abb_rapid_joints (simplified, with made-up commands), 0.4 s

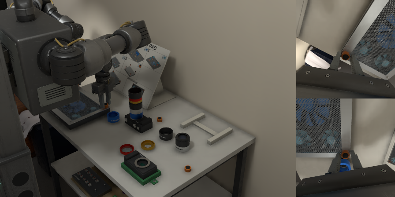R joints 88 -19 -115 92 -66 -3 93, 365 95 54, 0 0 -100, 96 30 0, 31. L joints 88 58 -121 129 -64 -21 -91, 345 363 53, 0 0 -100, -93 -38 0, 31. Torso joints 778. Base. Camera -313 -1232 929, 49 71 -50, 81 -58 -3
T_ROB_R: MoveAbsJ [87.7,-18.9,-114.9,91.6,-66.0,-2.7,93.1], v10, fine, tool0;
T_ROB_R: g_MoveTo 30.5;
T_ROB_L: MoveAbsJ [88.3,57.9,-121.4,128.9,-64.1,-20.7,-91.2], v10, fine, tool0;
T_ROB_L: g_MoveTo 30.6;
Set_torso [777.6];
Set_base [0.0,0.0,0.0];

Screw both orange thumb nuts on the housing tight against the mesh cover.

T_ROB_R: MoveAbsJ [88.2,-19.1,-115.6,91.9,-65.1,-2.5,35.1], v10, fine, tool0;
T_ROB_L: MoveAbsJ [87.3,58.5,-120.0,128.7,-64.5,-20.5,-33.1], v20, fine, tool0;
Set_torso [779.0];
Set_base [0.2,0.0,0.0];
